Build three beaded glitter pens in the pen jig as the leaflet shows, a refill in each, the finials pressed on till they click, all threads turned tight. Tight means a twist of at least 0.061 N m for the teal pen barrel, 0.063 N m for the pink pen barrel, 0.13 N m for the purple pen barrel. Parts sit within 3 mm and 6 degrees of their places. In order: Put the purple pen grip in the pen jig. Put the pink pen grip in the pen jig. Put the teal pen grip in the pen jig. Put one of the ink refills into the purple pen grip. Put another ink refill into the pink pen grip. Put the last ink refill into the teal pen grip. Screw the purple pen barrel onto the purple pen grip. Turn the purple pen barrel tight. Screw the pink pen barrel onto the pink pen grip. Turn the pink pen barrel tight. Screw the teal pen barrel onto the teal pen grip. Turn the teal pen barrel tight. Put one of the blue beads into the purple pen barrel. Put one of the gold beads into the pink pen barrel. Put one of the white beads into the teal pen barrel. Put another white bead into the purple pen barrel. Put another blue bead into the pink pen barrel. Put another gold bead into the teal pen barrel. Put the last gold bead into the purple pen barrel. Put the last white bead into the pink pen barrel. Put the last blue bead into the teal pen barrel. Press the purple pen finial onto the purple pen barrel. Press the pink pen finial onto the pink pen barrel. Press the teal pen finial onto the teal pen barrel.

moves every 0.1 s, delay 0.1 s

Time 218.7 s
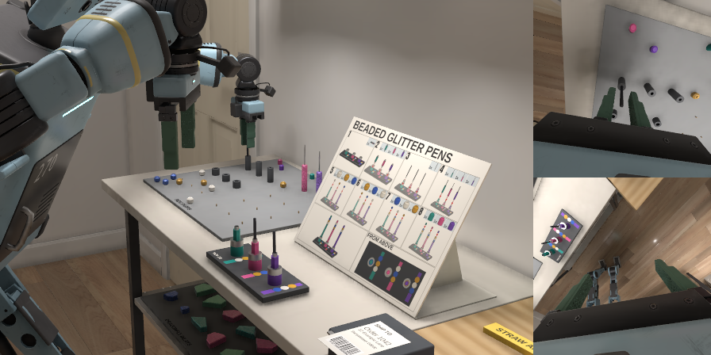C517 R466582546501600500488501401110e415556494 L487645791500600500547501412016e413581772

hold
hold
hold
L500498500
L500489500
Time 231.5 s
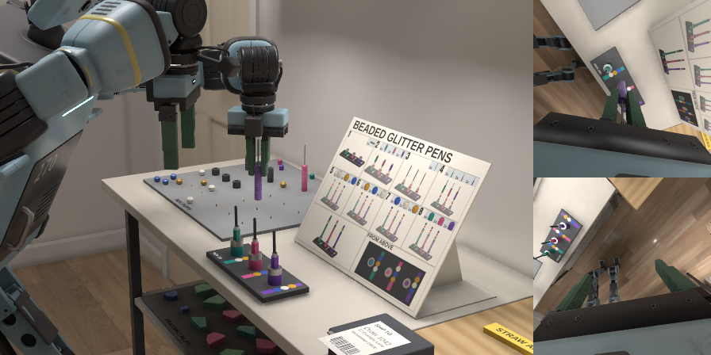C517 R466582546501600500488501401110e415556494 L497616625500600500598500481014e476574694

L512490447500490500500
L512494448500492500500
L510504458500495499500
L506517476
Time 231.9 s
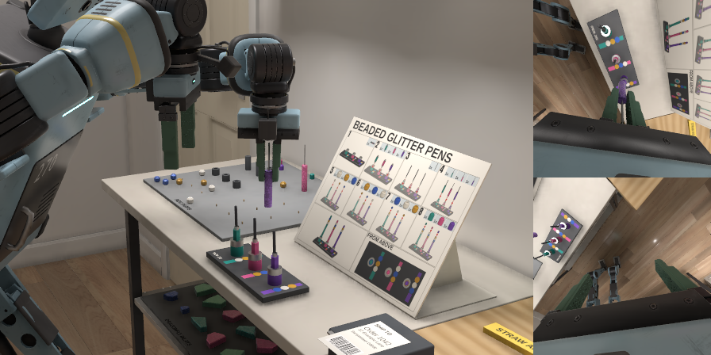C517 R466582546501600500488501401110e415556494 L502612602499600501600501494014e474571670

L503519491
L502510499499500500500
hold
hold
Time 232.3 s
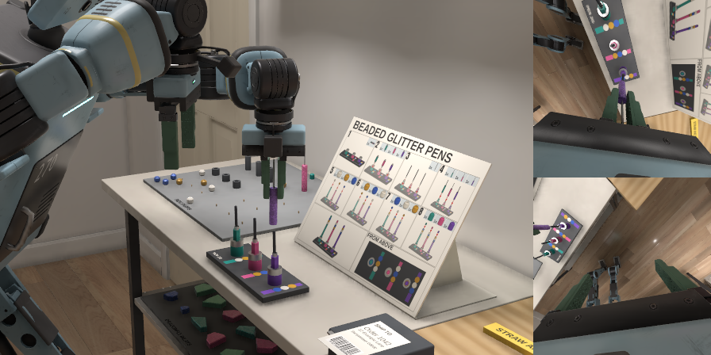C517 R466582546501600500488501401110e415556494 L503618598500600500600500495014e473574668

hold
L502506501
L503511502e501502502
L502515502
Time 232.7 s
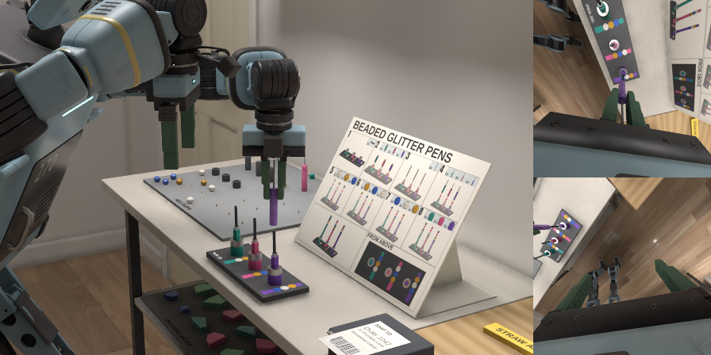C517 R466582546501600500488501401110e415556494 L503619599500600500600500495014e473575669

L501516501
L500520500
L500522500
L500519500
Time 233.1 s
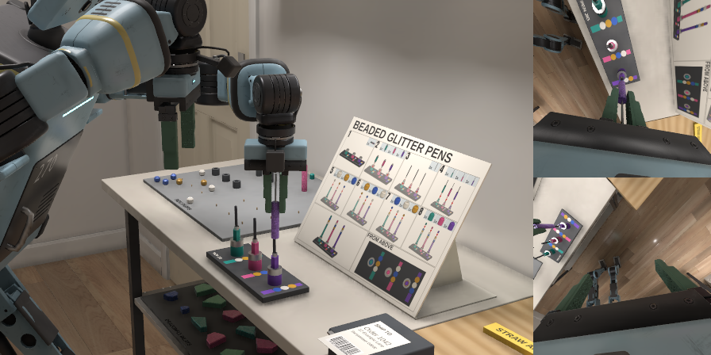C517 R466582546501600501488501401110e415556494 L503627599499600500600501495014e474579669

L500514500
L500510500
L500507500500503499500
L501503500500522499500
